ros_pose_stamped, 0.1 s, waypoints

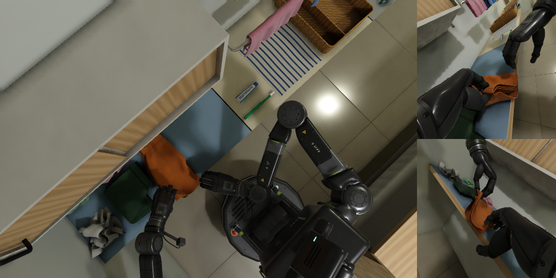R 405 76 39, 40 25 -88, 75 47 47, 55, tips 15 12 125, 21 82 125, 4 82 125, -13 83 122, -27 84 110. L 484 208 82, 14 -24 -96, -47 84 -27, 0, tips 17 -46 121, 22 -60 126, 4 -58 125, -13 -53 121, -28 -54 110. Base. Camera 446 47 1179, 8 -9 -99, -71 -70 0
right_pose: {position: {x: 0.4045, y: 0.0759, z: 0.0388}, orientation: {x: 0.469, y: 0.849, z: 0.214, w: 0.115}}
right_gripper: {position: 0.0554}
right_thumb: {thumb_x: 0.0149, thumb_y: 0.0117, thumb_z: 0.1245}
right_index: {index_x: 0.0213, index_y: 0.0821, index_z: 0.1254}
right_middle: {middle_x: 0.0040, middle_y: 0.0823, middle_z: 0.1253}
right_ring: {ring_x: -0.0126, ring_y: 0.0829, ring_z: 0.1215}
right_little: {little_x: -0.0272, little_y: 0.0843, little_z: 0.1096}
left_pose: {position: {x: 0.4839, y: 0.2076, z: 0.0820}, orientation: {x: -0.252, y: 0.958, z: -0.133, w: 0.036}}
left_gripper: {position: 0.0000}
left_thumb: {thumb_x: 0.0171, thumb_y: -0.0459, thumb_z: 0.1212}
left_index: {index_x: 0.0216, index_y: -0.0603, index_z: 0.1261}
left_middle: {middle_x: 0.0037, middle_y: -0.0582, middle_z: 0.1254}
left_ring: {ring_x: -0.0130, ring_y: -0.0532, ring_z: 0.1213}
left_little: {little_x: -0.0276, little_y: -0.0543, little_z: 0.1095}
base: {forward: 0.0000, left: 0.0000, turn_left: 0.000}

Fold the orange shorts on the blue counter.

right_pose: {position: {x: 0.4168, y: 0.0904, z: 0.0271}, orientation: {x: 0.470, y: 0.849, z: 0.211, w: 0.118}}
right_gripper: {position: 0.0556}
right_thumb: {thumb_x: 0.0150, thumb_y: 0.0114, thumb_z: 0.1245}
right_index: {index_x: 0.0213, index_y: 0.0817, index_z: 0.1254}
right_middle: {middle_x: 0.0040, middle_y: 0.0835, middle_z: 0.1250}
right_ring: {ring_x: -0.0127, ring_y: 0.0835, ring_z: 0.1215}
right_little: {little_x: -0.0272, little_y: 0.0849, little_z: 0.1096}
left_pose: {position: {x: 0.4839, y: 0.2074, z: 0.0828}, orientation: {x: -0.252, y: 0.958, z: -0.133, w: 0.036}}
left_thumb: {thumb_x: 0.0187, thumb_y: -0.0668, thumb_z: 0.1102}
left_index: {index_x: 0.0204, index_y: -0.0416, index_z: 0.1190}
left_middle: {middle_x: 0.0043, middle_y: -0.0497, middle_z: 0.1214}
left_ring: {ring_x: -0.0128, ring_y: -0.0530, ring_z: 0.1219}
left_little: {little_x: -0.0275, little_y: -0.0552, little_z: 0.1095}
base: {forward: 0.0003, left: -0.0001, turn_left: 0.000}
